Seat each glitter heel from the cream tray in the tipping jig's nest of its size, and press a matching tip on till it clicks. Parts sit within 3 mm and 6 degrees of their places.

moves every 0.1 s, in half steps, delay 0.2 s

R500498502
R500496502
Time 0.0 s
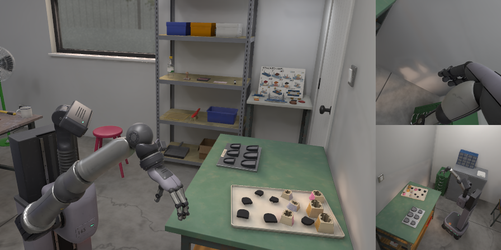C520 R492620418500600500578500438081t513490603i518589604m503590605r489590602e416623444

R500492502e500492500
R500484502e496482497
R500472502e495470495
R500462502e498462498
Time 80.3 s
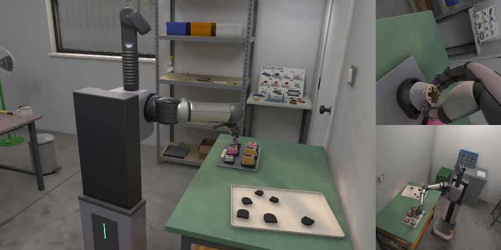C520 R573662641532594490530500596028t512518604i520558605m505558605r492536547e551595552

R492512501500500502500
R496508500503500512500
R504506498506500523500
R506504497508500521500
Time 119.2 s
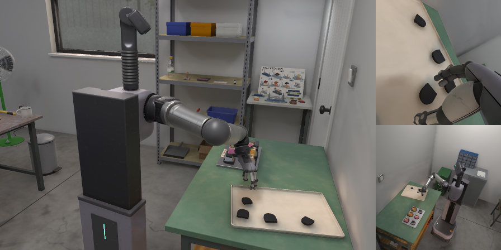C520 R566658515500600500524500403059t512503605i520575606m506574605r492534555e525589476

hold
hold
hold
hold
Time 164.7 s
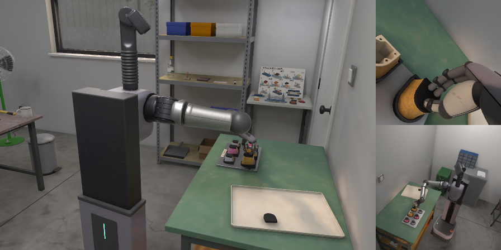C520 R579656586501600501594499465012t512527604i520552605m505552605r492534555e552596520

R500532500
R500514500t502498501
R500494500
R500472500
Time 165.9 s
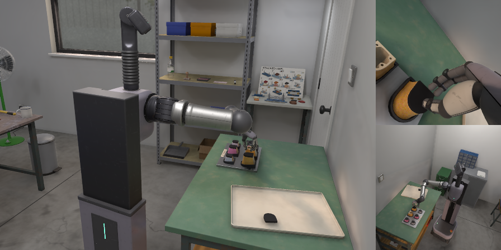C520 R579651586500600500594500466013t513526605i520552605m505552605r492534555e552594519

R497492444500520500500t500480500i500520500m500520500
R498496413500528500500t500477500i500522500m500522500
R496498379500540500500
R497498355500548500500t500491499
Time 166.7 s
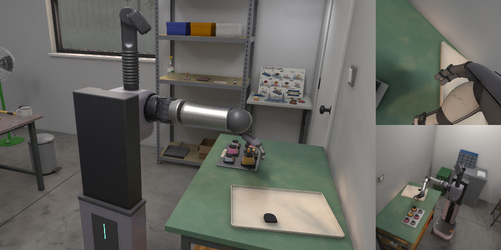C520 R579650557500600500578500437065t513500604i520578606m506578605r492534555e547588503

R497498331498558500500e432448424
R497498331498558500500
R497498331500556500500
R497502329500556500500
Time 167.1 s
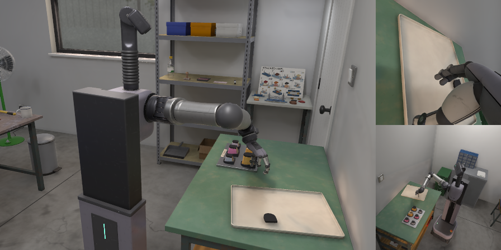C520 R579650529500600500553500415065t513500604i520578605m506578605r492534555e537579488

R497516329500556500500
R498534335500556500500
R499556351500550500500e481500486
R499568373498544500500
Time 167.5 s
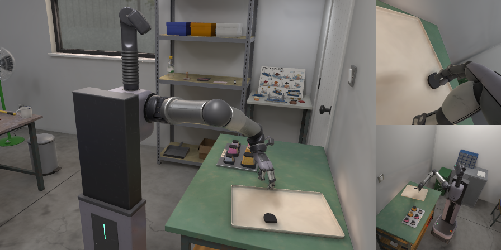C520 R579651501500600501524501403065t513500604i520578605m506578605r492534555e525574478

R498564407498532500500
R497548438498522500500
R499528468
hold
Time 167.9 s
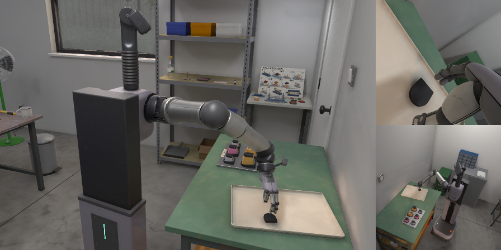C520 R579662481500600500500500400065t513500604i520578605m506578605r492534555e523574476

hold
hold
hold
hold
hold
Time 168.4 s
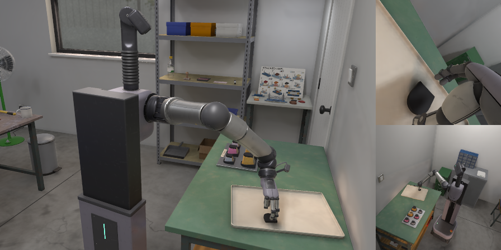C520 R579664478500600500497500400065t513500604i520578605m506578605r492534555e523576476

R500498504
hold
hold
R498498504
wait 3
R500510502t500506500i500496500m500495500
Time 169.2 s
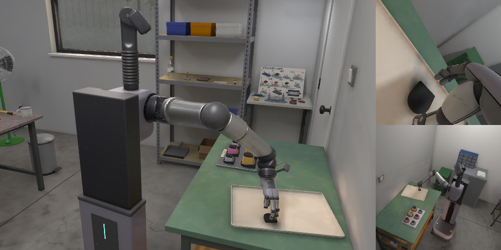C520 R579664478500600500497500400065t513500604i520578605m506578605r492534555e524576476

R502522502
R502534502500502500500t500506500i500496500m500495500
R502536502t500505500i500496500m500495500
R500530502t500505500i500496500m500495500
R498520502t500505500i500496500m500495500
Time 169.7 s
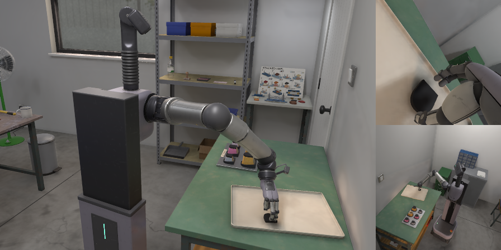C520 R579667478500600500497500400056t513506604i520574605m505574605r492534555e525577477

Rt500505500i500495500m500495500
Rt500504500i500495500m500495500
Rt500499500i500495500m500499500
Ri500495500m500501500
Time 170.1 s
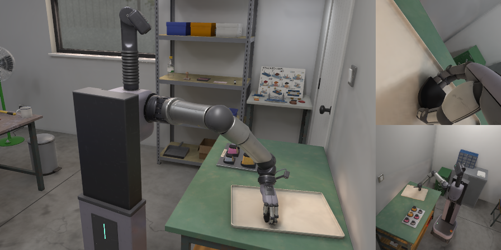C520 R579672478500600500496500400045t513511604i520569605m505568605r492534555e527579478

Rt500504500i500499500m500498500
Rt500507500r500500498
Rt500508499m500496499
Ri500498499r500500497
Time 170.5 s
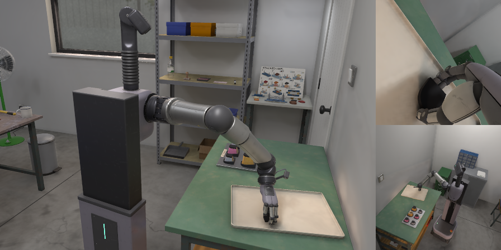C520 R579672478500600500496500400044t513510604i520566606m505567605r492534555e527579478

Rt500505500
Ri499497500r500500498
R500492502r500501498
R500482504
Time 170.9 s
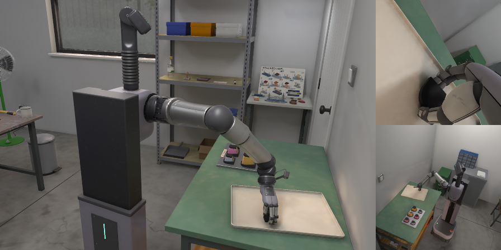C520 R579672478500600500496500400041t513512604i520566605m505566605r492534552e527579478

R499460514500496500500
R501434532500490500500
R503412562500482500500
R506400597500474500500
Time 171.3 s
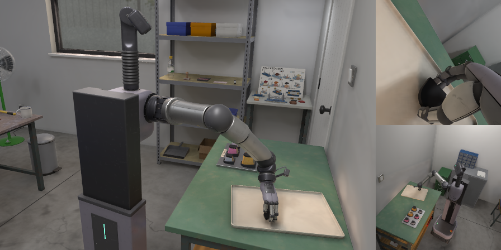C520 R579669479500600500496500400041t513512605i519566606m505566605r492535550e526578478

R507410629498464500500
R509430655498458500500
R509458669498452500500e553510541
R511478678500450500500
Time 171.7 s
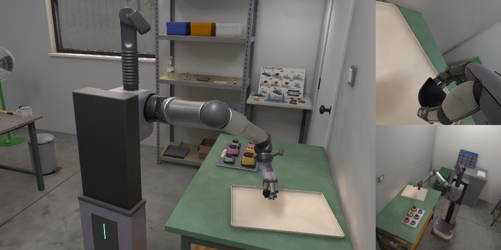C520 R580653495500600500512500401041t513513605i519566606m505566605r492535550e523574477

R510492680500450500500t501505500i500497500m500496500
R510496682500450500500
R508498681500450500500
R508498679500450500500
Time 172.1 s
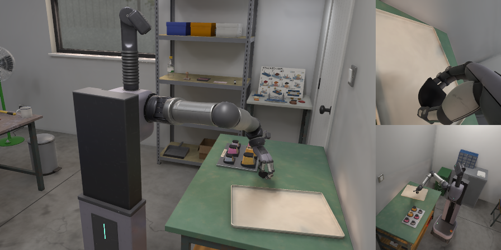C520 R582650523500600499539499408040t513512605i520565606m505565605r492535550e533577484

R508500679500450500500t500506499m500498500
R510498680500450500500
R510498680502450500500
R508498679502450498500
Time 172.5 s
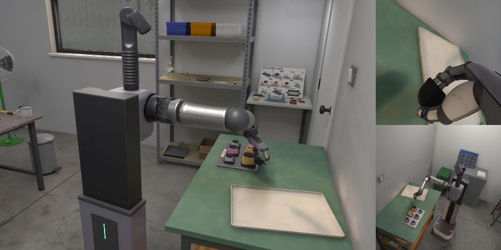C520 R584650552500600499563499423040t513513605i520565606m505565606r492535550e545586499

R509498677502450498500
R509498677500450498500e517542626
R507498667500452498500
R507500649500456500500
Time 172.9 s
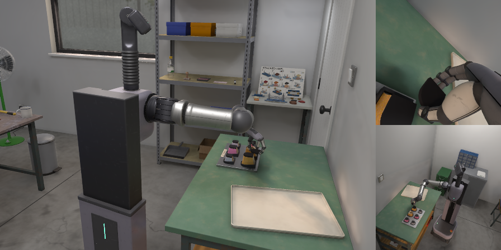C520 R586650581500600500582500443039t513513605i520565606m506565606r492535550e552594518

R504504619500466500500
R503508585500476498500
R502510550502486498500
R500506524502492498500
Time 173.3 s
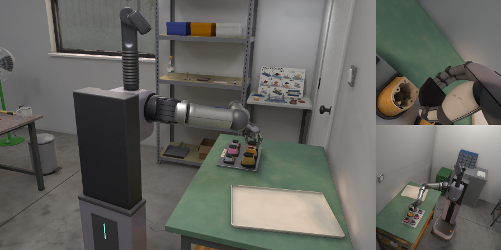C520 R587650605500600499593500464039t513513605i520565606m506565606r492535550e553599537

hold
hold
hold
hold
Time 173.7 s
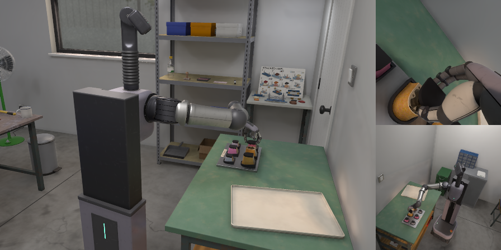C520 R587651610501600500595499469039t513513605i520565606m506565606r492535550e552600542

hold
R498500498
R498500496t499505499i500498499m500497499
hold
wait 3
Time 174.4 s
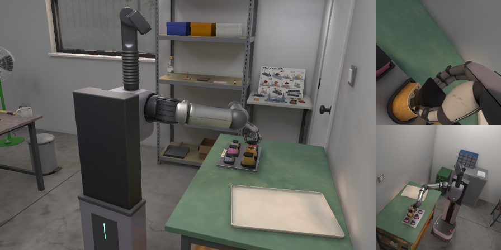C520 R587651609501600500595499469039t512513604i520565605m506565606r492535550e552600542

R496506502496500500500
R496516504494500499500
R496526504
R498528502
R498522500
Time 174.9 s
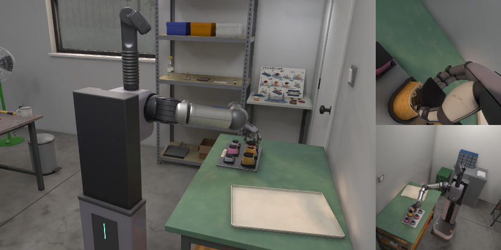C520 R587653610501600498595499469039t512513604i520565605m506565606r492535550e552600543

R498514500
hold
R498502500t501506500i500498500m499496499
hold
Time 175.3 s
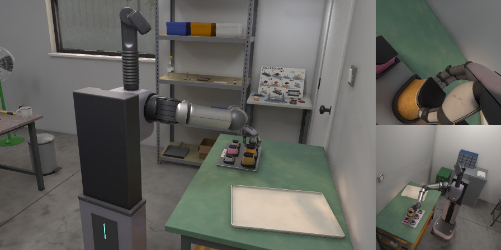C520 R587657610501600497595498469041t512512604i520566605m506566606r492535550e551601544

hold
Rt500503500i500499500m500498500
R498498500t499500500i500499500m501500500
Rt500499500i500501500m501502500
Rt500498500i500503500m500503500
Rt500496500i500504500m500504500
Rt500495500i500505500m500505500r500500501
